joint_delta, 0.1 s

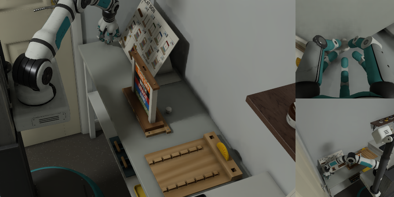R joints -51 64 63 16 42 -53, 482 602 50, -2 28 -96, -6 96 28, 36, tips 0 -26 147, 24 -8 147, 15 21 147, -15 21 147, -25 -8 146. Torso joints 667. Base. Camera 55 -1212 1360, 26 68 -69, 95 -32 4

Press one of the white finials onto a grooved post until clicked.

R498522484502494499501i500500500m500500500r500500500l500500500 B500500500
